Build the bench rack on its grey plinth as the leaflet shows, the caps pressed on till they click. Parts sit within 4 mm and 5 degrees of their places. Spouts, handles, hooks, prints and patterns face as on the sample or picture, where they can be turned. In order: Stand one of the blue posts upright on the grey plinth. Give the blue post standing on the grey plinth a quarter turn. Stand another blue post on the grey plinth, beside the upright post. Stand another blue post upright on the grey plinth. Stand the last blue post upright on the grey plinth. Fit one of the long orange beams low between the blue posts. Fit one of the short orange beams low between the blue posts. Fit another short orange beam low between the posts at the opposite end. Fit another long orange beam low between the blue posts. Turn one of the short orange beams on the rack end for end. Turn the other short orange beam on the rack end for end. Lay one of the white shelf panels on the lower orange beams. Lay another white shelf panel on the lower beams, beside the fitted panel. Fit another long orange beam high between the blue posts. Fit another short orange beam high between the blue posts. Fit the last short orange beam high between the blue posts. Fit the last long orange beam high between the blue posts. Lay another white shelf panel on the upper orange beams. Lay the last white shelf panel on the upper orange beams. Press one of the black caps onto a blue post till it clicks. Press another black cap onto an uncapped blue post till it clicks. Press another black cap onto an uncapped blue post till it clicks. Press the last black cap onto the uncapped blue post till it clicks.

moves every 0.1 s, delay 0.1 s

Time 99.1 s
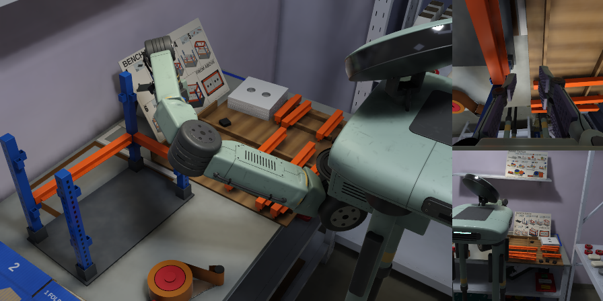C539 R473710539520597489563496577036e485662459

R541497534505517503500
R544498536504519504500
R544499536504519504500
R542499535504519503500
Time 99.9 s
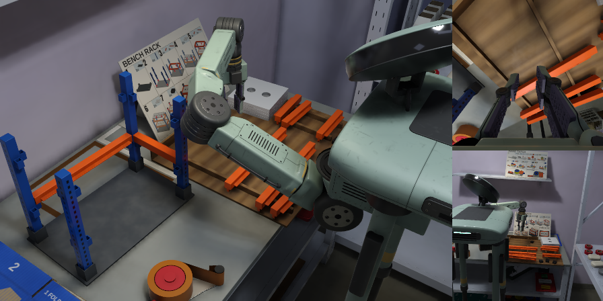C539 R509709570505600493594498533028e490660483

R543505536504519502500
R543506537505520502500
R543508536505520501500
R542509535506520500500
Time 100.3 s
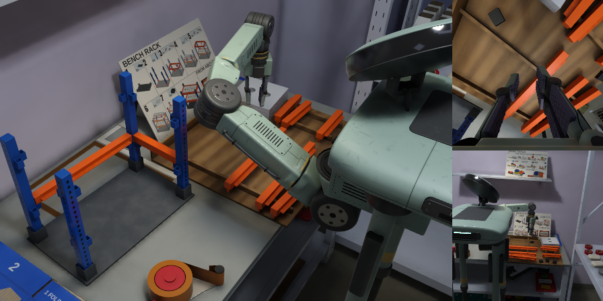C539 R528711585500600499600500503028e496661500

R542511535506520499500
R541512535506520499500
R542513535507521498500
R541515534507521497500
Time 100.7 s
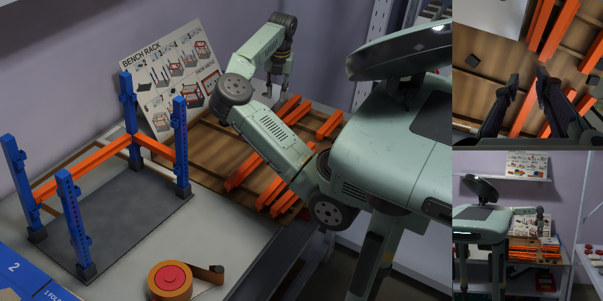C539 R544715599501600505597500477028e505665514

R538515531507519497500
R533514528507517497500
R529512524506515497500
R521509517504512497500
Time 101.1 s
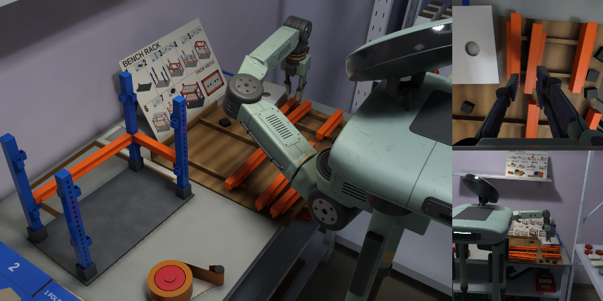C539 R562722614509599514585500448028e513672525

R513506511503508498500
R505502506
R502500501
hold
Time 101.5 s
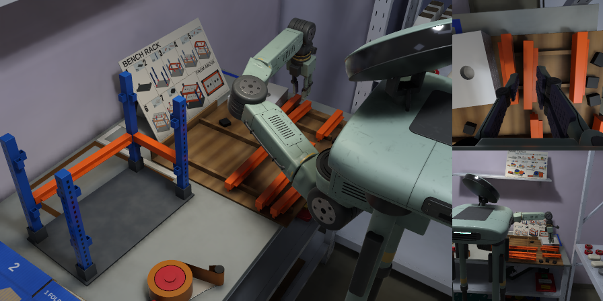C539 R567724618512598516580500439028e516676529

hold
hold
hold
R500506500
R500513500
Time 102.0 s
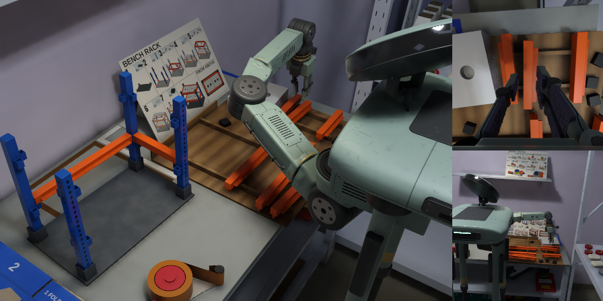C539 R567724618513598517580500440028e516676529

R500522499
R500527499
R500528500500501500500
R500526500
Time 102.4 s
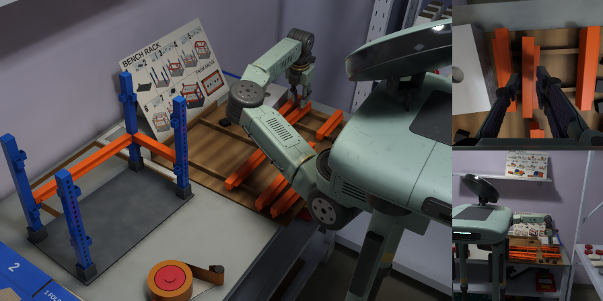C539 R567734618512598516580500440028e514679529

R500519500
R500513500
R500507500
hold
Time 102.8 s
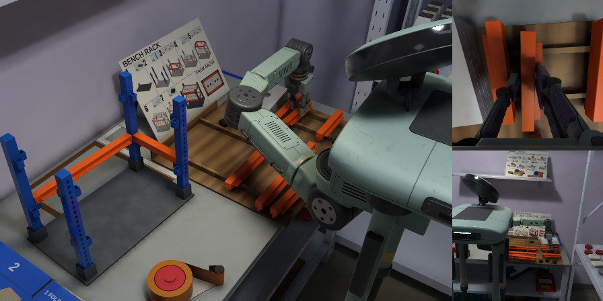C539 R567742618513598516579500439028e514684530

hold
R500501500500500500484
hold
hold
hold
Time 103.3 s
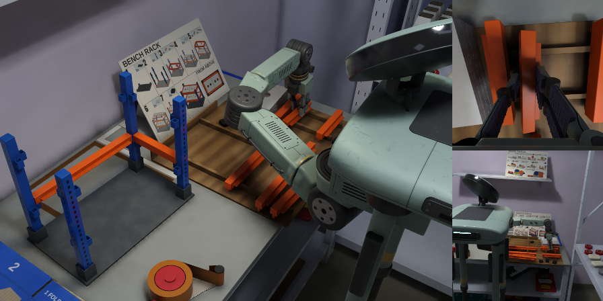C539 R567742618513598516579500439025e514684530

hold
hold
hold
R500501499
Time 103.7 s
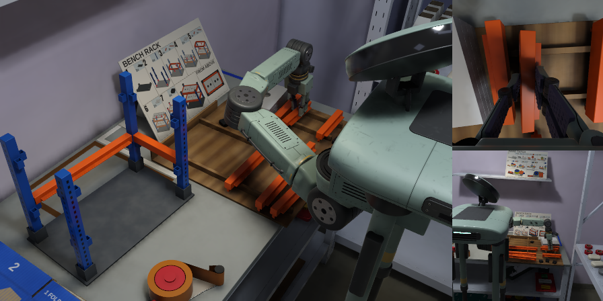C539 R567742618513598516579500439024e514684530

hold
hold
R500498500
R500493500
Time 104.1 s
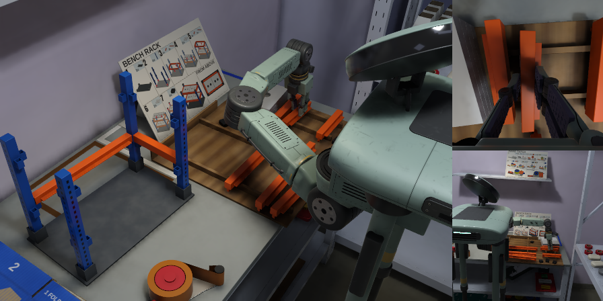C539 R567742618512598516579500439022e513684530

R500485500
R500478500
R500477500
R500481500
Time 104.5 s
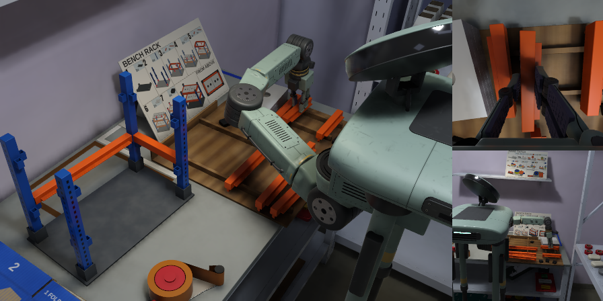C539 R567736617513598517579500439022e514681529

R500488500
hold
hold
hold
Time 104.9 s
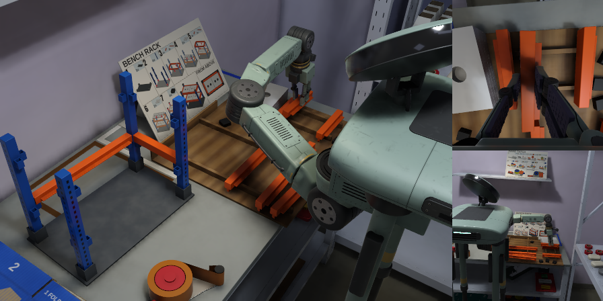C539 R567731617513598516579500439022e514679529

hold
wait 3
R495497498500501500500
R489494497499502500500
R480488494499504501500
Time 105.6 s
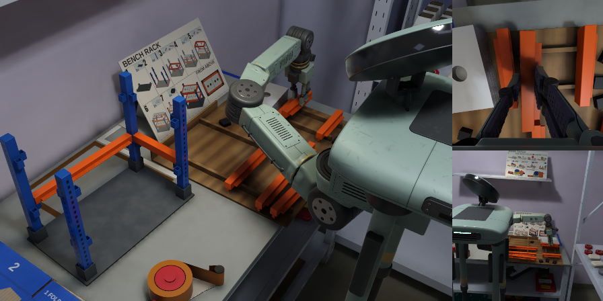C539 R566730617513598516579500438022e514678529

R472484492499506501500
R466479489498508501500
R459475487498510502500
R457473485498511501500
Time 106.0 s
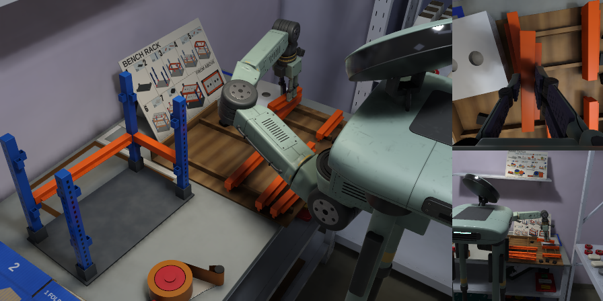C539 R553723613513598513572500430022e509676524

R456473485498511501500
R456472484498511501500
R457472484498510502500
R458472483499510501500
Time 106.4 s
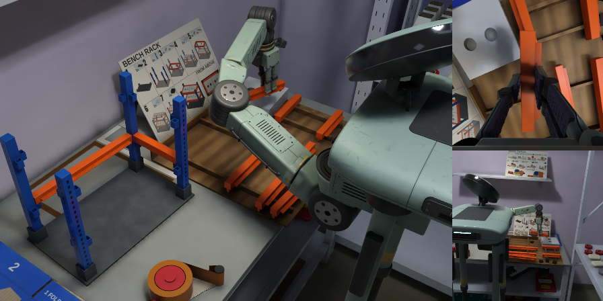C539 R534711606513599509560499420022e504672517

R460474483499511501500
R465477485499510500500
R471481487499507500500
R479486490499505500500
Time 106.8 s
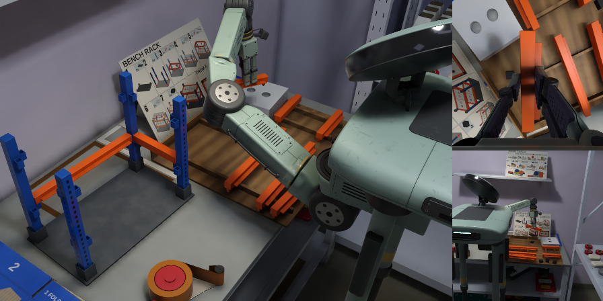C539 R518700599514599506547498412022e500668511

R487491494499504500500
R494496498
hold
hold
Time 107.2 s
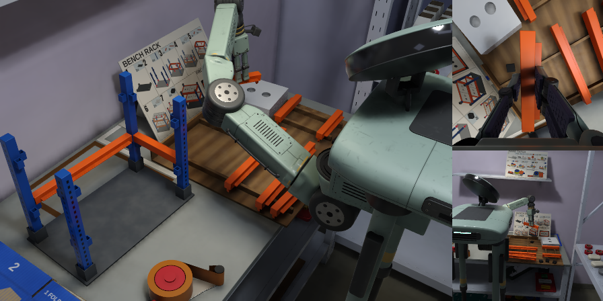C539 R513697597514599504543497410022e500667509

hold
B498501500
B495506500
B492513500
R500499498501500500500 B488521499
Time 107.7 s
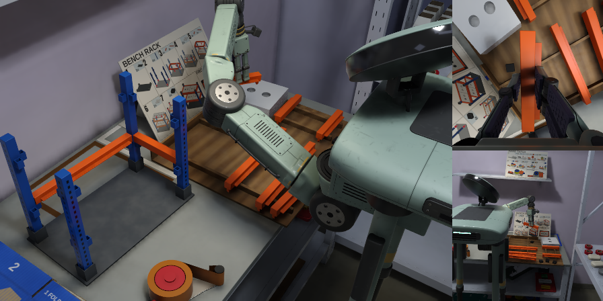C539 R513697596514599504543497410022e500667508

B484527499
B480532499
B477536500
B476538499
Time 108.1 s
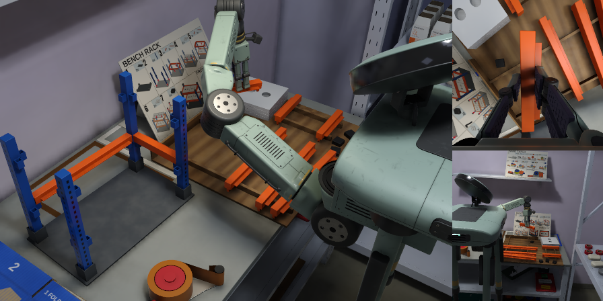C539 R513697583514599504543498410022e500667495

B474540499
B475540499
B476538499
B477537499
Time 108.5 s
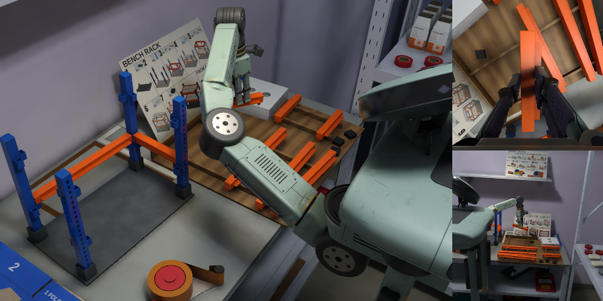C539 R513697563514599505543498410022e499667475

B479532499
B482528500
B486522500
B491516500
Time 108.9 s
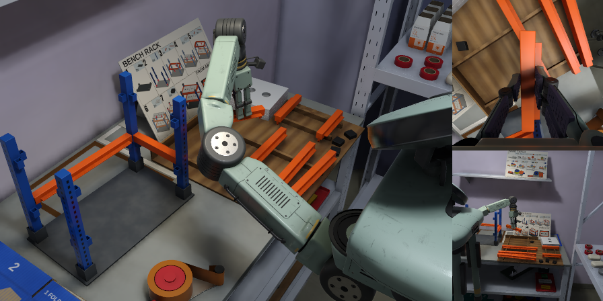C539 R513697546514599505542498409022e499667458

B495509499
B500504499
B511504500
B525509500
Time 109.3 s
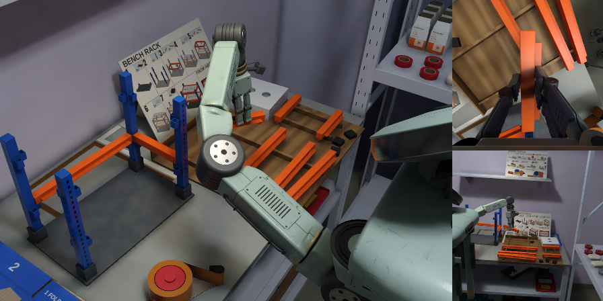C539 R513697541514599505542498409022e499667453

B539516500
B548520500
B553521500
B552521500
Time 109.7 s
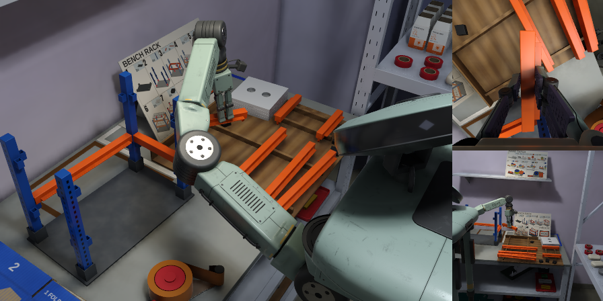C539 R497697544514599504542498409022e483667457

B549520500
B540516500
B527510499
R503498500500500501500 B512505499
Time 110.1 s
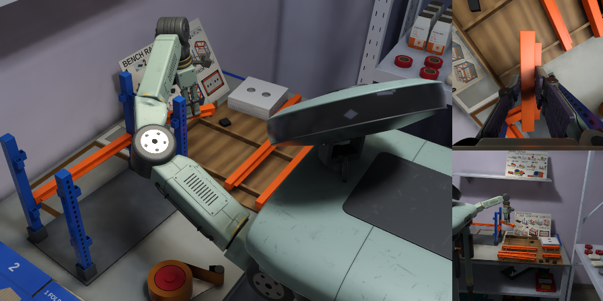C539 R474697549515599504542498409022e461667462

hold
hold
hold
hold
